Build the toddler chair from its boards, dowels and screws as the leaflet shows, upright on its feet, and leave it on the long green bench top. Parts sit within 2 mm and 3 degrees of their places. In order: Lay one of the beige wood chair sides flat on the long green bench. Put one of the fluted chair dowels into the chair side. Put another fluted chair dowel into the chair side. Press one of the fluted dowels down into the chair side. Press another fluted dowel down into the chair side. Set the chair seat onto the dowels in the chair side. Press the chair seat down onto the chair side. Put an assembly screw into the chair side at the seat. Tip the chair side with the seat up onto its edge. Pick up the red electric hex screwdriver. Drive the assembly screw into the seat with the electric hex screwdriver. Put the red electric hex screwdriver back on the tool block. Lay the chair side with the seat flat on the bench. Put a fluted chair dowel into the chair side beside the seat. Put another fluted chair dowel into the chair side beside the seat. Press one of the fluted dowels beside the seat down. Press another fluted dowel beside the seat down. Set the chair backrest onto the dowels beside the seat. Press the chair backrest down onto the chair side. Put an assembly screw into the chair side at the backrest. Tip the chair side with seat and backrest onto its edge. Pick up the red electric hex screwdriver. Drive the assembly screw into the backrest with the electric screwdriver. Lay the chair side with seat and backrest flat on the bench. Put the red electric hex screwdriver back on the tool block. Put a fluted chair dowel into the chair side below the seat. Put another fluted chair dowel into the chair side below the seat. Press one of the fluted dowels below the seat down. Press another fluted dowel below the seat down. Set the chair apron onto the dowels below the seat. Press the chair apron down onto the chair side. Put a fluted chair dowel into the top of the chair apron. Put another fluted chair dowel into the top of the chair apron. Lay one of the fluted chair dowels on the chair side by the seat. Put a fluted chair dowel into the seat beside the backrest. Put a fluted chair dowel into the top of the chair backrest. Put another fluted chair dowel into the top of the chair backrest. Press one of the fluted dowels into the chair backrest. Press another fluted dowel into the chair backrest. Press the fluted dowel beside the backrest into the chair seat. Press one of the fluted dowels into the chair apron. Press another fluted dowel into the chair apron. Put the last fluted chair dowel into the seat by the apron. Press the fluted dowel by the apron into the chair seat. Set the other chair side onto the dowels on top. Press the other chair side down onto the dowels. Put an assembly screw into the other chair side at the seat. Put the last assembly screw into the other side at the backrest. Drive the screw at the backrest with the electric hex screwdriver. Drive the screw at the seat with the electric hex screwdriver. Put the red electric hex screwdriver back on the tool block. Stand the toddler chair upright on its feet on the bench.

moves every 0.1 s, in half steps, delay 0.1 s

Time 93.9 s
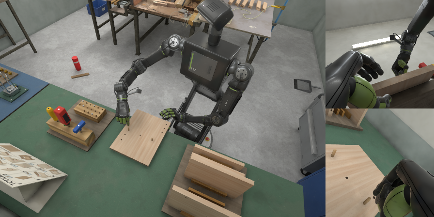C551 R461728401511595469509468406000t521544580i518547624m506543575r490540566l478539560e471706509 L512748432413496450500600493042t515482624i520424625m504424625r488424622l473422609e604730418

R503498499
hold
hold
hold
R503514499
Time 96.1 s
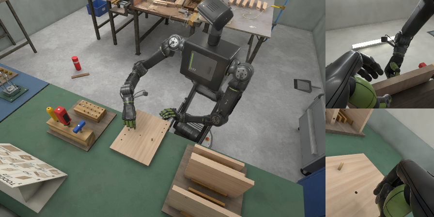C551 R473727395512594468508467406000t521544580i517549625m506543575r490540566l478539560e473709505 L512748432413496450500600493042t515482624i520424625m504424625r488424622l473422609e604730418

R595490456498500499500
R581506464
R564520474
R535516488
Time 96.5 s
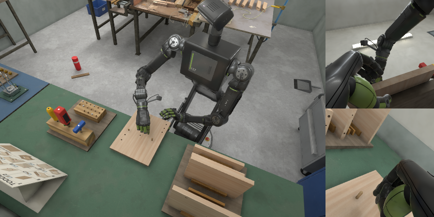C551 R493726386512594468508467406000t521544580i517547624m506543575r490540566l478539560e480714495 L512748432413496450500600493042t515482624i520424625m504424625r488424622l473422609e604730418

R512504496
R502498501
hold
hold
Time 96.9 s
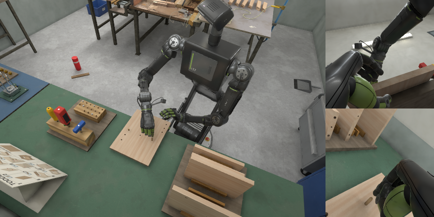C551 R497729384512594468507467406000t521544580i517547624m506543575r490540566l478539560e482716493 L512748432413496450500600493042t515482624i520424625m504424625r488424622l473422609e604730418

hold
R501518503
R499536502
R501540503
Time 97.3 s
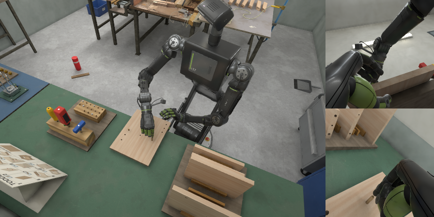C551 R497732385512594468507467406000t521544580i517546624m506543575r490540566l478539560e483716494 L512748432413496450500600493042t515482624i520424625m504424625r488424622l473422609e604730418

R502532501
R504536501
R504542501
R504540501i500503501
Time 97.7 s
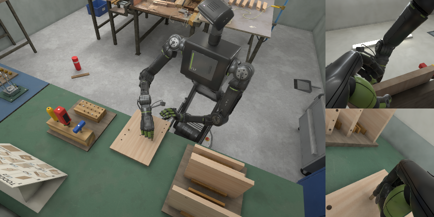C551 R497735384512593466507465407000t521544580i518546624m506543575r490540566l478539560e484717495 L512748432413496450500600492042t515482624i520424625m504424625r488424622l473422609e604730418

hold
R502536501
Ri499504501
hold
R504540501
R502542501
